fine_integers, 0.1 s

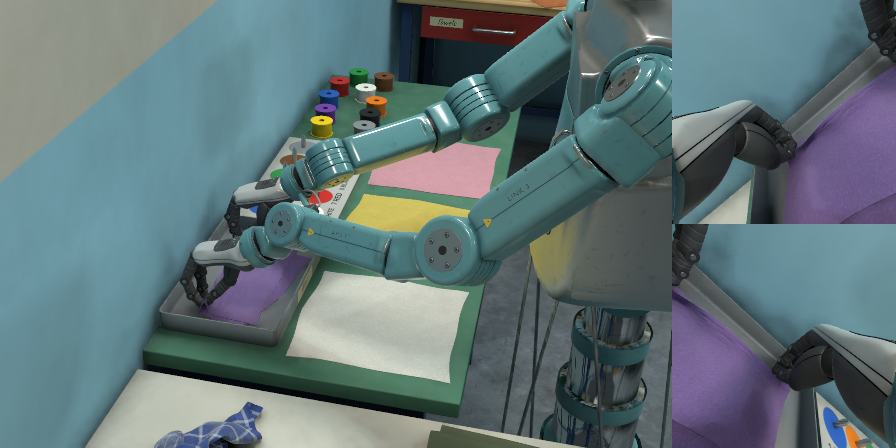R 641 -93 29, 26 -2 -97, 97 -5 26, 0, tips 12 49 121, 22 50 124, 3 56 126. L 651 101 29, 26 -2 -97, -96 5 -26, 0, tips 15 -43 123, 23 -52 126, 4 -54 124. Base. Camera 229 1361 917, 15 -86 -49, -98 -18 2
64063,-9290,2857,21295,20242,2590,0,1208,4900,12112,2150,5018,12396,340,5585,12619,65051,10058,2940,-20293,21432,-2835,0,1513,-4295,12269,2308,-5243,12565,405,-5409,12405,0,0,0

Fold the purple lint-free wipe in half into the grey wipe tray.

64445,-9293,2480,21295,20233,2601,0,1702,6073,11604,1959,4124,11905,441,4619,12115,65449,10007,2556,-20290,21422,-2838,0,1733,-5889,11574,1961,-3830,11959,452,-4992,12185,-1,-24,-1
